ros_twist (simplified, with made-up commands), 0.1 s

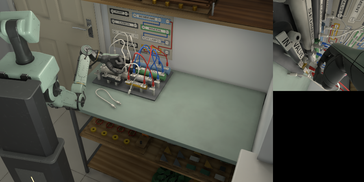R 660 -183 124, -47 -75 -47, 86 -49 -9, 0, tips 23 46 129, 25 63 131, 8 55 75, -14 52 67. Base. Camera -783 -624 1249, 74 18 -65, 21 -98 -4

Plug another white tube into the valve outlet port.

twist: {linear: {x: 0.000, y: 0.000, z: 0.000}, angular: {x: 0.00, y: 0.00, z: 0.00}}
gripper: {position: 0.000}
thumb: {thumb_x: 0.000, thumb_y: 0.000, thumb_z: 0.000}
index: {index_x: 0.000, index_y: 0.000, index_z: 0.000}
middle: {middle_x: 0.000, middle_y: 0.000, middle_z: 0.000}
ring: {ring_x: 0.000, ring_y: 0.000, ring_z: 0.000}
cmd_vel: {linear: {x: 0.000, y: 0.000}, angular: {z: 0.00}}
